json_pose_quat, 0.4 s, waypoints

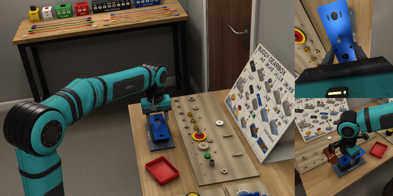R 666 -116 59, 0 0 -100, -49 87 0, 56. Camera -427 -597 928, 77 36 -53, 37 -93 -10
{"arm": {"position": [0.666, -0.116, 0.059], "rotation": [0.000, -0.254, 0.967, 0.001], "gripper": 0.056}}

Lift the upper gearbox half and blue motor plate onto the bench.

{"arm": {"position": [0.669, -0.114, 0.135], "gripper": 0.046}}
